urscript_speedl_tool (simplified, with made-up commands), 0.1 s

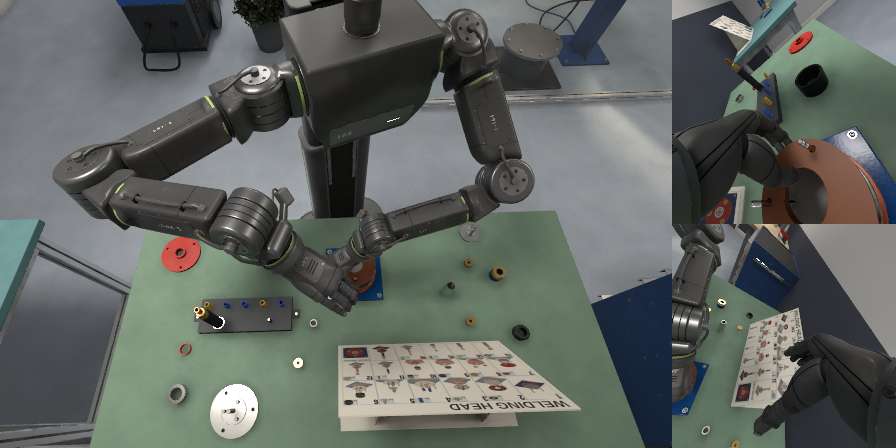R -31 553 172, 0 100 0, 92 0 -40, 81, tips 13 -10 103, 18 89 104, 3 90 105, -11 90 102, -24 88 86. L -13 849 308, 4 100 1, 95 -4 31, 28, tips 13 -17 105, 20 -57 105, 5 -57 105, -9 -36 47, -19 -36 43. Base. Camera 936, -2 89 46, 100 2 0

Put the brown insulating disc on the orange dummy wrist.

right: speedl(in_tool([0.000, 0.000, 0.000, 0.00, 0.00, 0.00]), a=5)
right: rq_move(0)
right: set_thumb([0.000, 0.000, 0.000])
right: set_index([0.000, 0.000, 0.000])
right: set_middle([0.000, 0.000, 0.000])
right: set_ring([0.000, 0.000, 0.000])
right: set_little([0.000, 0.000, 0.000])
left: speedl(in_tool([-0.009, -0.006, 0.091, 0.00, 0.00, 0.00]), a=5)
left: rq_move(214)
left: set_thumb([0.000, 0.000, 0.000])
left: set_index([0.000, 0.000, 0.000])
left: set_middle([0.000, 0.000, 0.000])
left: set_ring([0.000, 0.000, 0.000])
left: set_little([0.000, 0.000, 0.000])
set_base([0.000, 0.000, 0.00])
